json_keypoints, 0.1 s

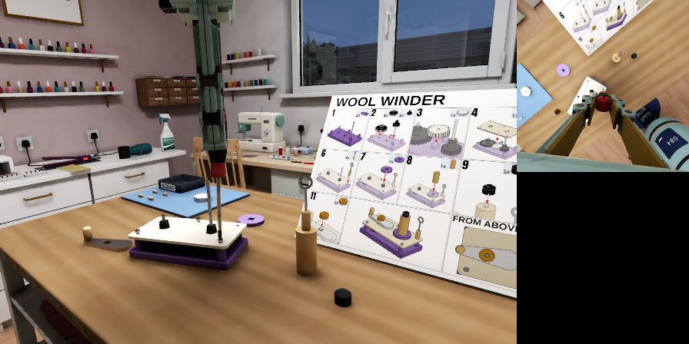R 609 12 222, 0 0 -100, -83 -55 0, 31. Base. Camera 208 -296 270, 84 49 -22, 50 -87 -4
{"arm": {"points": [608.8, 11.7, 341.5, 629.8, 25.5, 221.5, 587.7, -2.4, 221.6]}, "base": [0.0, 0.0, 0.000]}

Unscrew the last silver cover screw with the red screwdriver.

{"arm": {"points": [608.0, 11.2, 341.4, 617.8, 13.4, 221.4, 598.1, 8.8, 221.4]}, "base": [-0.1, 0.1, 0.000]}
